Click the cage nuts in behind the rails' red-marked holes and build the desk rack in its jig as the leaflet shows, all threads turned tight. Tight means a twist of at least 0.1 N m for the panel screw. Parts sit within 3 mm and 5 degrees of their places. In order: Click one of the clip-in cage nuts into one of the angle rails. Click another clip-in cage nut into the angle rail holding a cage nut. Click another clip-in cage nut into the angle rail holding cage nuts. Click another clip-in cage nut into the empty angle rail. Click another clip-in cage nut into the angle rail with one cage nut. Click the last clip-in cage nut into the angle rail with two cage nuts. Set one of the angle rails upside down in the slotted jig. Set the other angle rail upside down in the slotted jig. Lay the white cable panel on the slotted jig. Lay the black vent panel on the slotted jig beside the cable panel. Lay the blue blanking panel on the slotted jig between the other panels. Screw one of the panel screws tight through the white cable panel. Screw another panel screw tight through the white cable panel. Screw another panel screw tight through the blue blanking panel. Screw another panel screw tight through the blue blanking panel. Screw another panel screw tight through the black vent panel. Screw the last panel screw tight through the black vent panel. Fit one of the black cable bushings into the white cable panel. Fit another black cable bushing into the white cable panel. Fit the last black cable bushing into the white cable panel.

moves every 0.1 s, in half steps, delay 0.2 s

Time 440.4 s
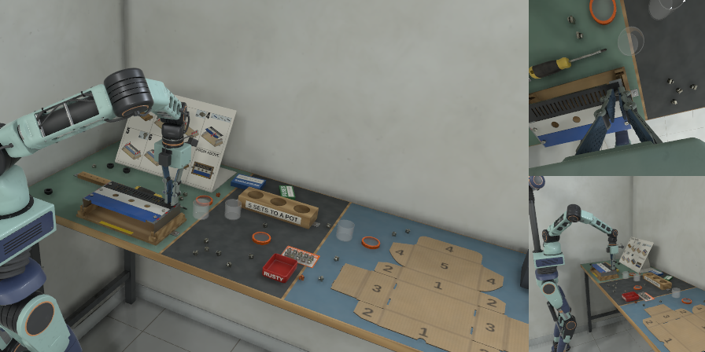C527 R448717626500600500591500458010e435608548

R500504500500516500500
R500504500500536500500
R500504500500566500500e494486510
R500504500500592500500
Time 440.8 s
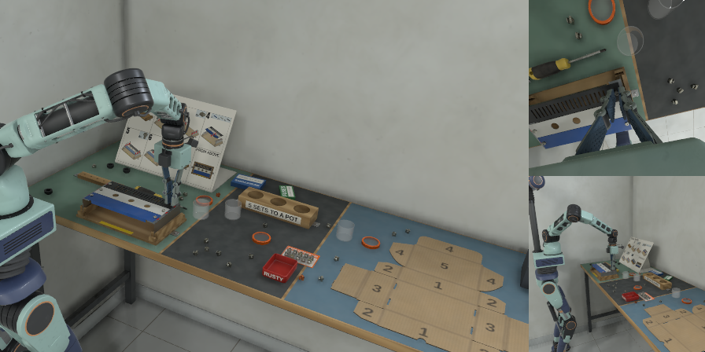C527 R448717626500600500589500454009e435608549

R500502500498604499500
R500502500498608499500e481474525
R500502500498608499500
R500502500500606500500
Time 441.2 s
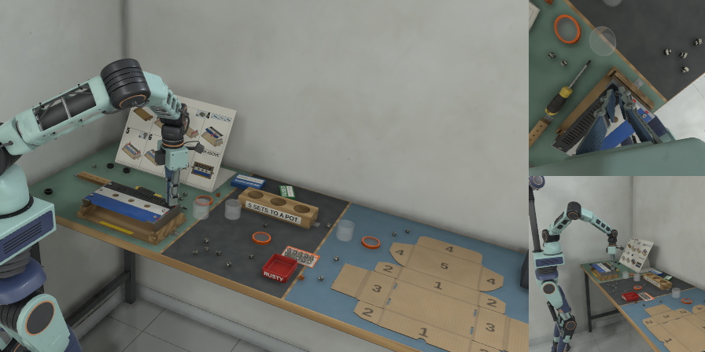C527 R448717626500600500547501412009e432603552

R500502500498606499500
R500502500498606499500
R500502500498606499500e480480526
R501502498498606499500
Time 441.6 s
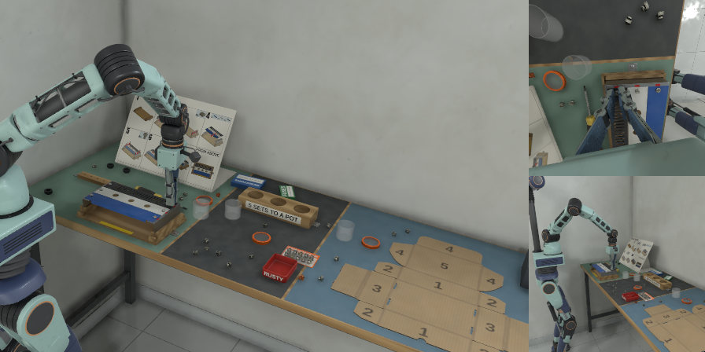C527 R448717626500600500469500405009e428597557

R501502498500606500500
R501502498500606500500
R501502498497606501500
R501502498497608501500
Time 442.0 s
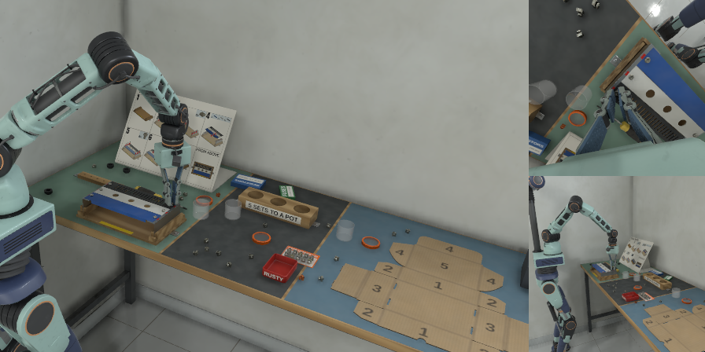C527 R448717626500600500411500455009e423592563

R499502497498604499500e480488526
R499502497498606499500
R499502497499606502500
R498502499500606500500
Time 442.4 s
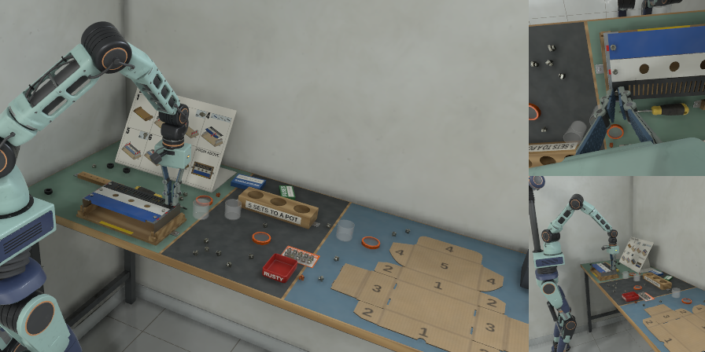C527 R448717627500600500405500532009e418588569

R498502499498606499500
R498500499497606501500
R498500499499606502500e481496525
R498500499498606499500
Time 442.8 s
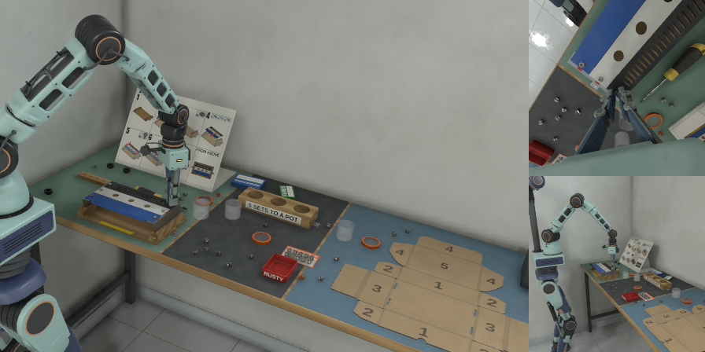C527 R448717626500600500456500590009e412586575

R498500499498606499500
R498500499498606499500
R498500499500608500500e479498524
R497500501500606500500
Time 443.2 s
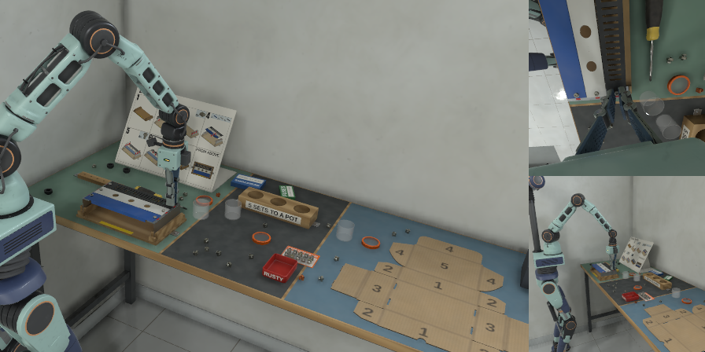C527 R448717626499600500533500595009e407585581

R497500501500606500500
R497500501498606499500
R499500502498606499500
R499500502500604500500e481502525
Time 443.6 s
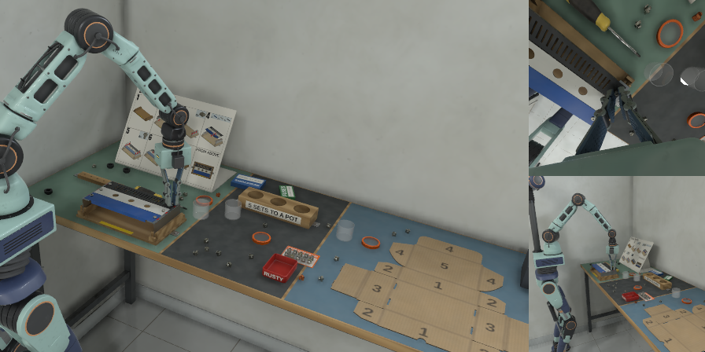C527 R448718626499600501591500542009e402584586

R499500502500606500500
R500500500498598499500
R500500500498560499500
R500498500500522500500
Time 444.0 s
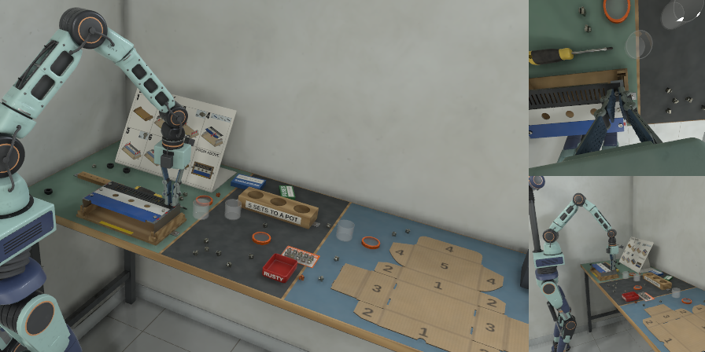C527 R448718626500600501594501465009e397584592

hold
hold
R500498500500484500510
R500498500500464500507
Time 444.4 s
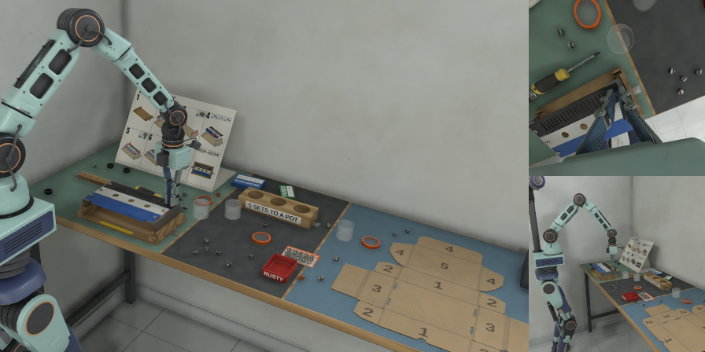C527 R448718626500600501581501441009e395585595

R500500500500434500500
R500502500500408500500
R500500500500396500500e528498468
R500500500499394502500
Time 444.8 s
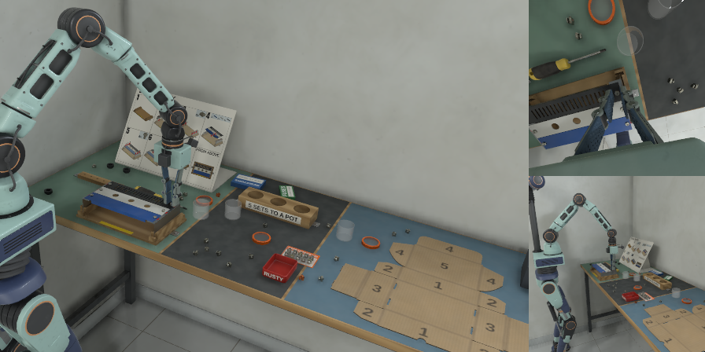C527 R448718626500600500596500473017e398584592

R500500500501394503500
R500500500502394501500
R500500500502396501500
R500500500500394500500
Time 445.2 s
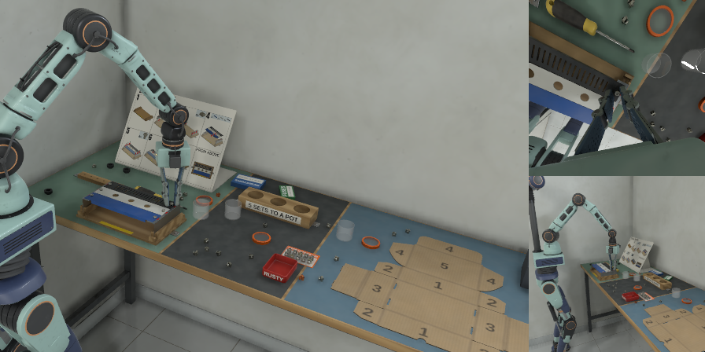C527 R448718626499600500591501541017e403584587

R500500500500394500500
R500500500500394500500e528506468
R500500500501394503500
R501500498501396503500
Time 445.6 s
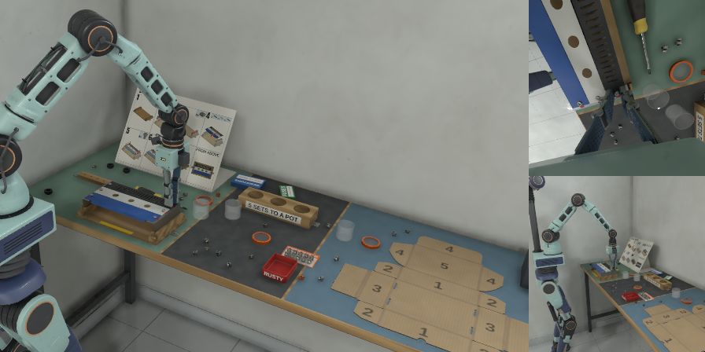C527 R448717626500600500525500597017e408585580

R500502500500396500500
R500500500500394500500
R500500500502394501500
R500500500502396501500
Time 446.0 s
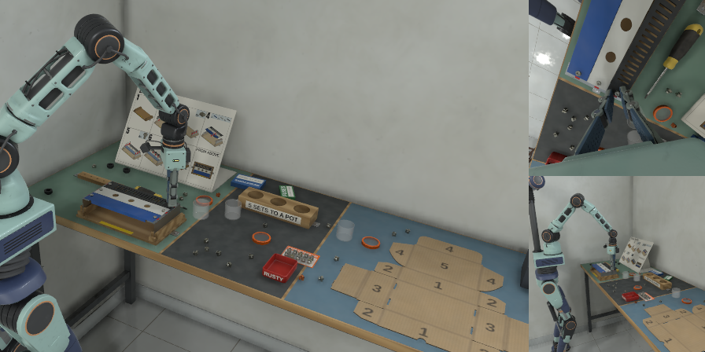C527 R448718626499600500458500591017e412586575

R498502499500394500500e528516470
R500500500500394500500
R500500500499394502500
R500500500499396502500
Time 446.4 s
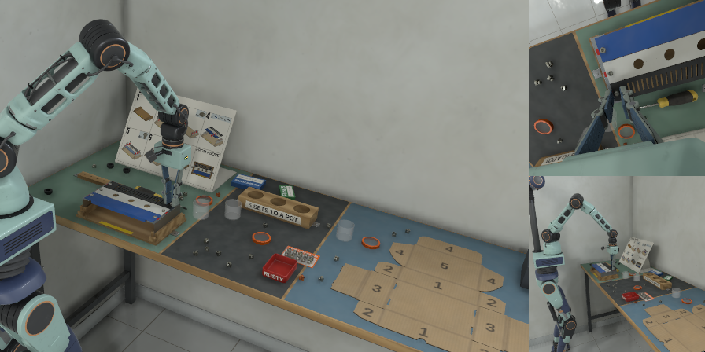C527 R448717626500600500406500534017e417588569

R500502500500396500500
R500500500502394501500e526522468
R500500500502394501500
R500500500502394501500
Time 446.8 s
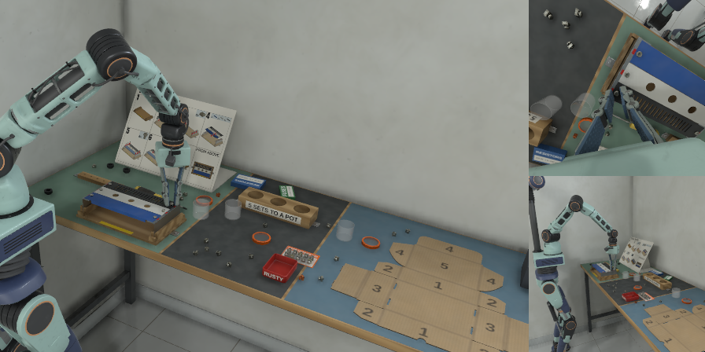C527 R448718626500600499410499457017e422592564

R500502500500394500500
R500500500500394500500e524528473
R500500500500396500500
R500500500502396501500
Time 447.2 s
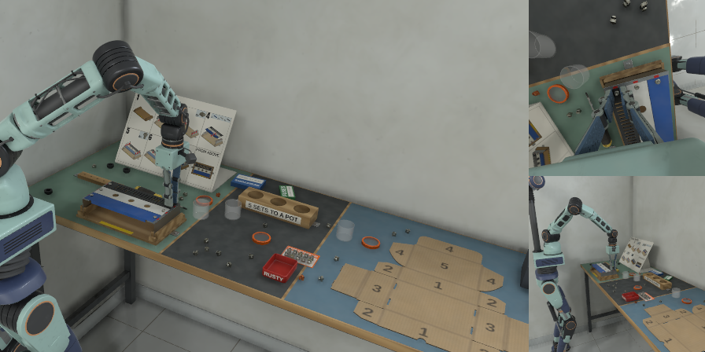C527 R448717626500600500467500405017e428597557

R497502501502396501500
R500502500500394500500e521532476
R500500500500394500500
R500500500500398500500
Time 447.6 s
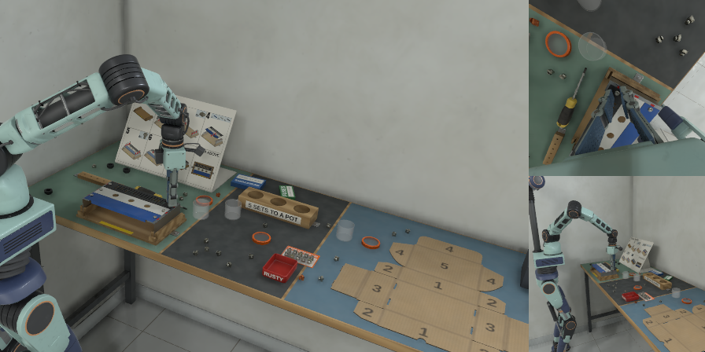C527 R448717626500600500544500410017e432603552

R500500500500422500500
R500500500500452500500
R500500500500476500500
hold
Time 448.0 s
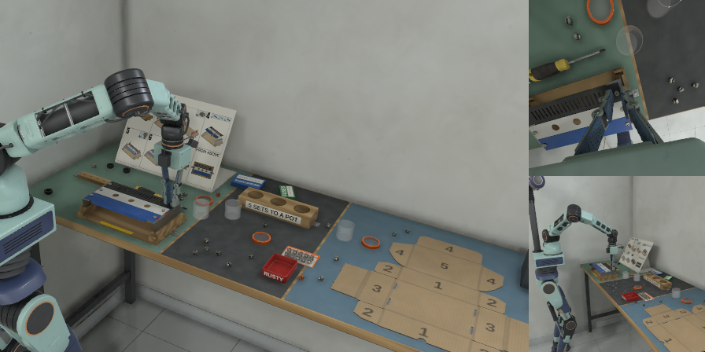C527 R448718626500600500592500460017e435608548

hold
R500500500500516500483e501502498
R500500500500536500500
R500500500500568500500
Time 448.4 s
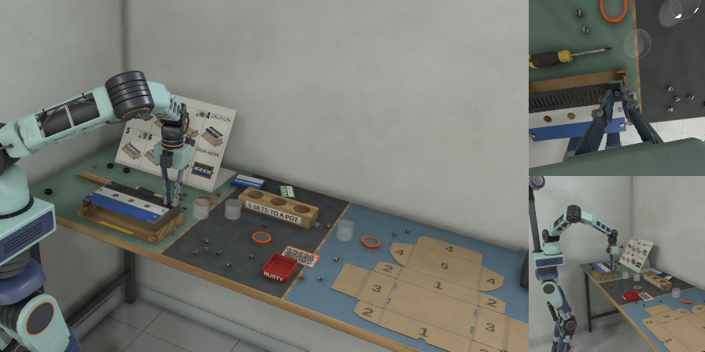C527 R448717626500600500596500470017e436609548

R500500500500594500500
R500500500500606500500e483472519
R500500500500606500500
R500500500498610499500
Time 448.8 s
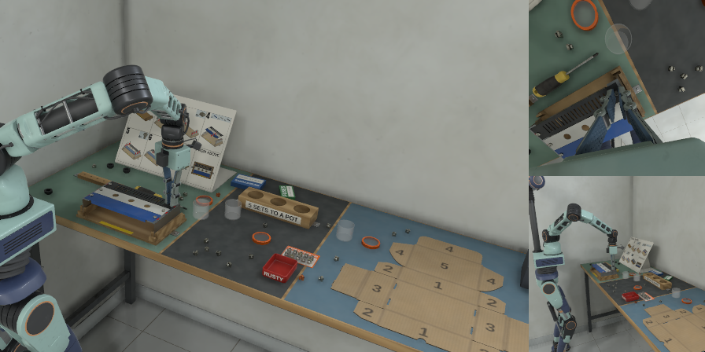C527 R448718626500600500572500430009e434605550

R500500500498610499500
R500500500498608499500e481476525
R500500500500608500500
R500500500500610500500
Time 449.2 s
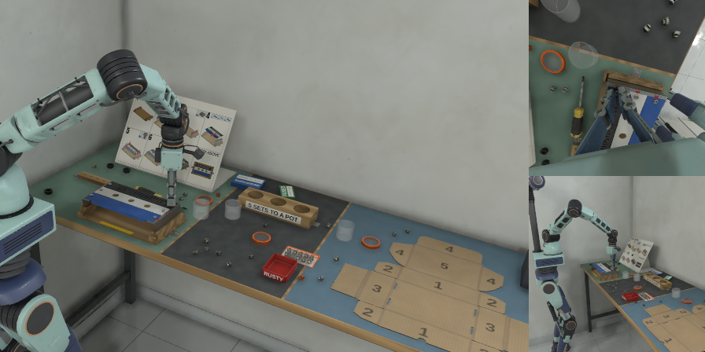C527 R448718626500600500499500400009e429599555

R498500499498608499500
R498500499497606501500
R498500499497606501500e480482526
R498500499498608499500
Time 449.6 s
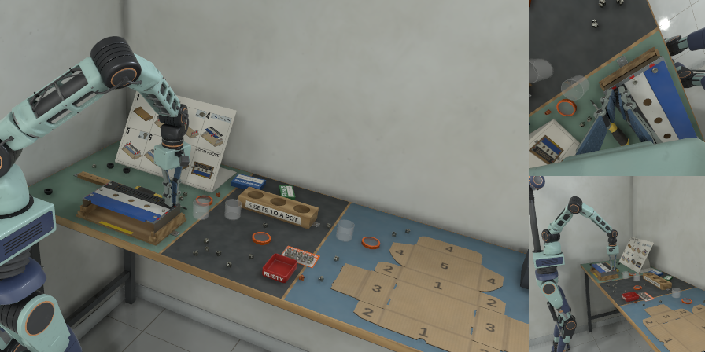C527 R448718626500600500427500432009e425594561

R498500499498610499500
R499500497500608500500
R498500499499606502500e479488524
R498500499497608501500
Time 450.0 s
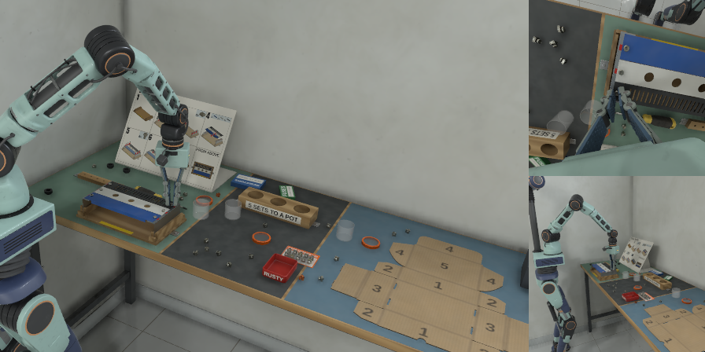C527 R448718626500600500401500515009e418589568

R498498499497608501500
R498498499498608499500
R498498499498608499500e477492525
R498498499500608500500
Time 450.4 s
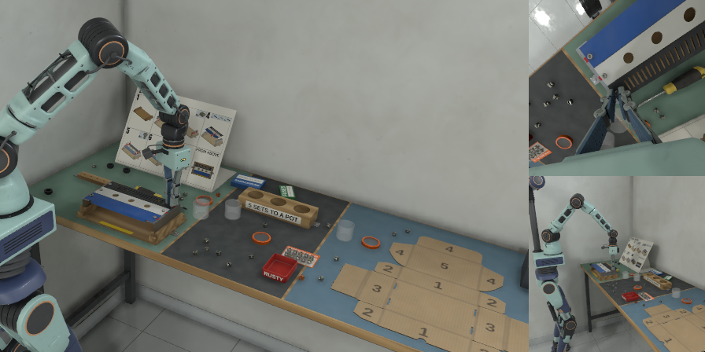C527 R448718626499600500443500582009e413586575

R498498499500608500500
R497498501498608499500
R497498501498606499500
R497498501500606500500
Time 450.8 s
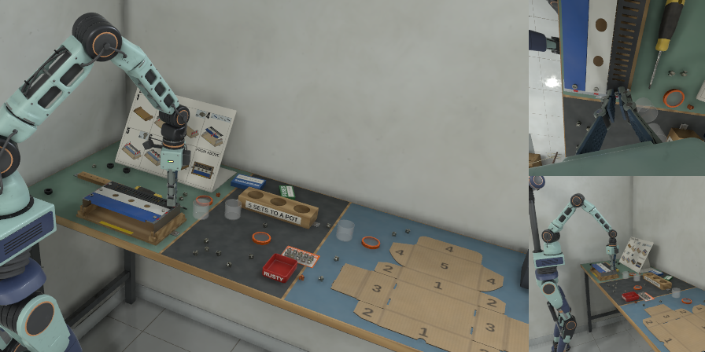C527 R448718626499600501510500599009e409585579

R497498501500608500500e479496524
R497498501498610499500
R497498501498608499500
R497498501500606500500
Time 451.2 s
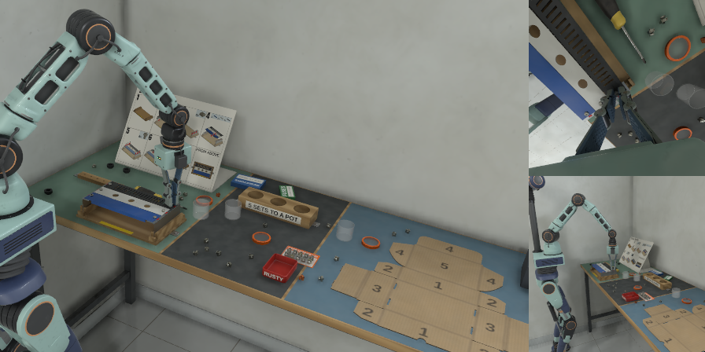C527 R448718626499600501579500562009e404584585

R498498499500608500500
R497498501498610499500e478502526
R499498502498600499500
R500498500500562500500
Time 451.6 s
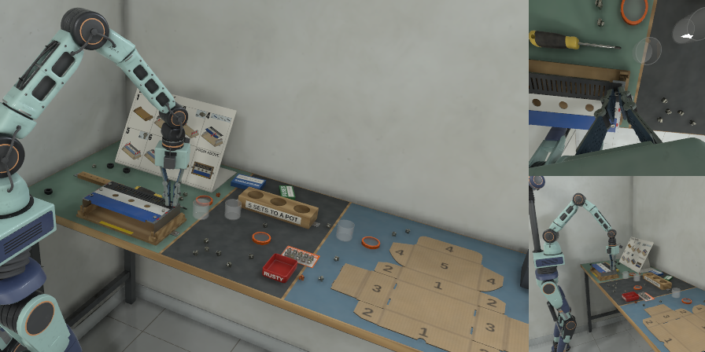C527 R448718626500600501597501476009e398584592

R500498500500522500500
R500498500500504500500
hold
R500498500500496500510
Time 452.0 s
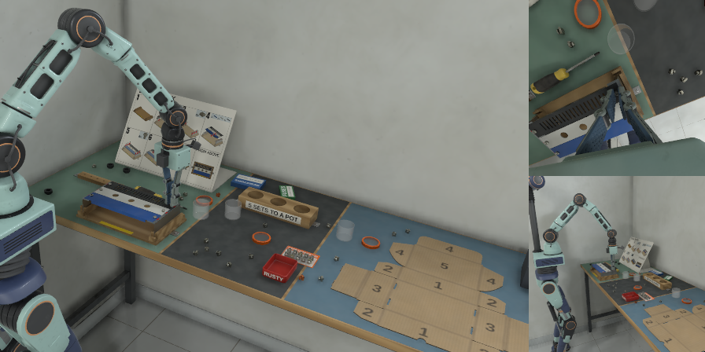C527 R448718626500600500581500441009e396585594

R500498500500484500508
R498498499500466500500
R500500500499434502500
R500502500499408502500
